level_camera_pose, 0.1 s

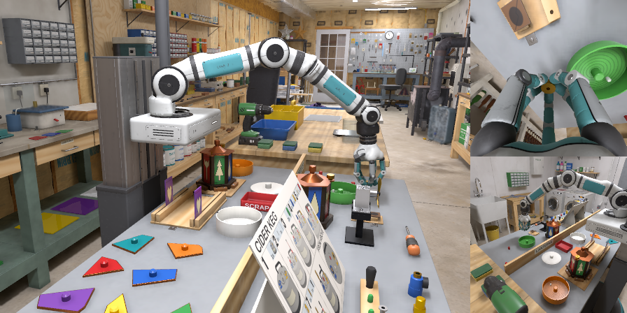R 499 455 1355, 11 99 -1, 7 0 100, 19, tips 0 -16 146, 15 -5 146, 11 14 146, -11 16 146, -18 -6 146. Base. Camera 554, 0 26 97, 100 -1 0
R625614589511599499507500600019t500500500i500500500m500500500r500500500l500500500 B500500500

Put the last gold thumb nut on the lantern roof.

R614610596510600500495500600005t500510494i485505491m490487490r510487491l515506491
